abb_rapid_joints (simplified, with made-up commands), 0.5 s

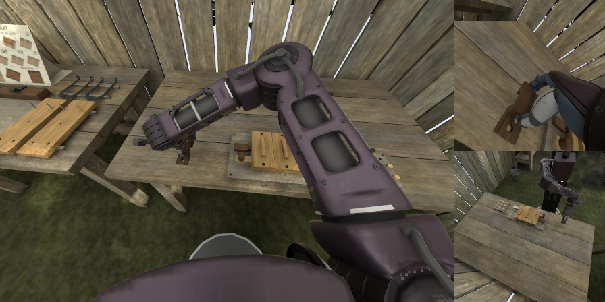R joints 103 -3 -112 102 63 -81 119, 454 120 113, 1 0 -100, 99 -13 1, 54, tips 13 6 104, 20 73 105, 5 72 105, -8 33 51, -17 33 45. Torso joints 646. Base. Camera 123 -6 536, 58 -4 -82, -7 -100 0
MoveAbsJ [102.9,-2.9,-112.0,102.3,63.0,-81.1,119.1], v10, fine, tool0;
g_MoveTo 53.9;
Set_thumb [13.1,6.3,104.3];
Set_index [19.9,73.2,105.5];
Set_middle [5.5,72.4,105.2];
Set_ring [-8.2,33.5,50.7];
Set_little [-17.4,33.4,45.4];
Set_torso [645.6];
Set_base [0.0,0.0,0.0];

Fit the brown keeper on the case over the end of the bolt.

MoveAbsJ [104.3,-2.7,-111.8,102.4,64.5,-80.7,118.6], v20, fine, tool0;
g_MoveTo 39.3;
Set_thumb [12.1,17.3,104.3];
Set_index [19.5,69.4,105.5];
Set_middle [5.4,65.3,104.1];
Set_ring [-8.2,34.5,47.5];
Set_little [-17.8,34.3,44.0];
Set_base [0.4,-0.4,-0.1];
